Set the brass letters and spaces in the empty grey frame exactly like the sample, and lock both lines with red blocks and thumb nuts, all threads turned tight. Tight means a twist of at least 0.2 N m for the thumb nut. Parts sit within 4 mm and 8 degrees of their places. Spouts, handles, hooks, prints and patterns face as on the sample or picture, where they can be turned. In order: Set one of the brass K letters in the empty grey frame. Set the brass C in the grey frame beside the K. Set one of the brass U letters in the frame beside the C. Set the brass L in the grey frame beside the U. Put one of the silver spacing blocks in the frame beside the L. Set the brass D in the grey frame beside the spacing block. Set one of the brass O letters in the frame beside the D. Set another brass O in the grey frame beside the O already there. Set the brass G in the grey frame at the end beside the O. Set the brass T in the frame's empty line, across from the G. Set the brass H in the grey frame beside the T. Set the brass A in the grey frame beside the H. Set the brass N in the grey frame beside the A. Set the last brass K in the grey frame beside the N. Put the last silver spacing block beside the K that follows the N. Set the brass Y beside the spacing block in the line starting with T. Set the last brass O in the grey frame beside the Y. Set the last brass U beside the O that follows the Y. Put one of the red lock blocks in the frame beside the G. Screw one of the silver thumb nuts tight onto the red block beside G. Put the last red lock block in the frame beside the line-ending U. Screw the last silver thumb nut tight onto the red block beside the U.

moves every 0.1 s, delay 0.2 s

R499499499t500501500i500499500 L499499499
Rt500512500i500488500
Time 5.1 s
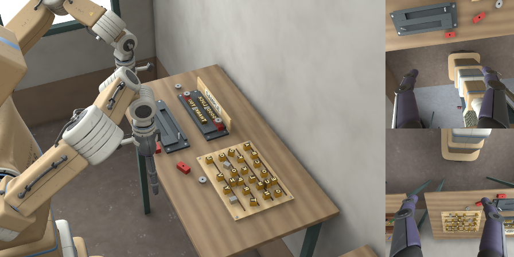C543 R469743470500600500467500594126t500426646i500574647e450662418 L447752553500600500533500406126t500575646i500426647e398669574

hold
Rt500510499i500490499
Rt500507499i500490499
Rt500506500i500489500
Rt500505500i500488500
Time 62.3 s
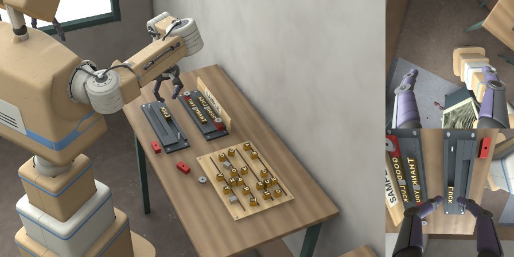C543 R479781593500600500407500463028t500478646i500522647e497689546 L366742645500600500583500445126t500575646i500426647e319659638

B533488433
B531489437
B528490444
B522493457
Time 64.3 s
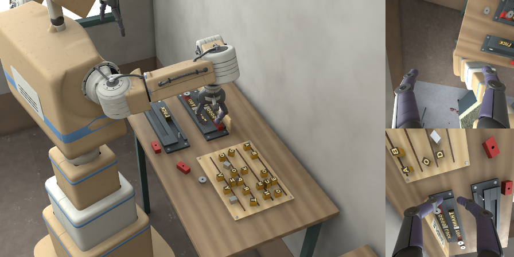C543 R516785561500600500401500486028t500478646i500522647e519691511 L420742657500600500563500423126t500575646i500426647e367659662

R510509451500494500500
R510509452500494500500e502502457
R510508453500494500500e499502458
R510508451500494500500
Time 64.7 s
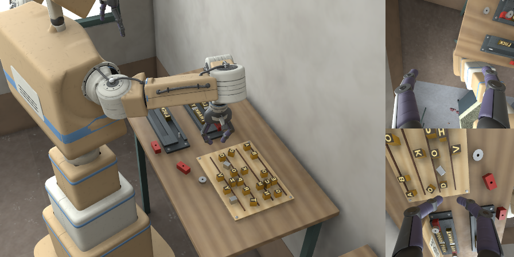C543 R521790541500600500403500477028t500478646i500522647e522693492 L420742656500600500563500423126t500575646i500426647e367659662

R510508451500494500500e493511455
R510508452500494500500
R510509454499494500500
R509508457499494499500e487510466 Le503501500
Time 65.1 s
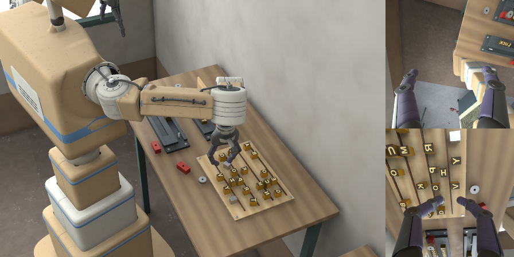C543 R526794520500600501405500468028t500478646i500522647e519696472 L420742656500600500563500423126t500575646i500426647e368659662

R508507460500495499500
R506506466500496500500
R505505474500496500500
R503504485
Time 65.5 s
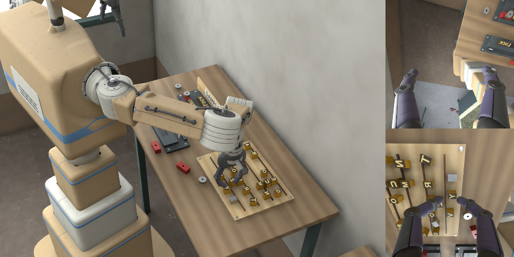C543 R530798502500600500408500461028t500478646i500522647e513699458 L420742656500600500563500423126t500575646i500426647e368659663

R501502492
hold
R499499499
hold
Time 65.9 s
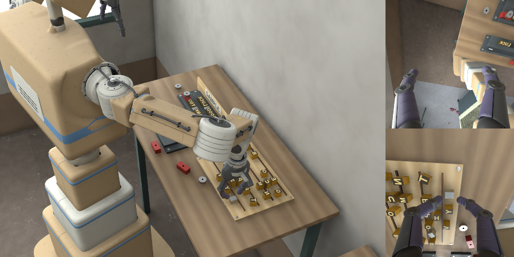C543 R532800496500600500409500458028t500478646i500522647e511700455 L420742656500600500563500423126t500575646i500426647e368659663

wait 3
R498498501
R498498502
hold
hold
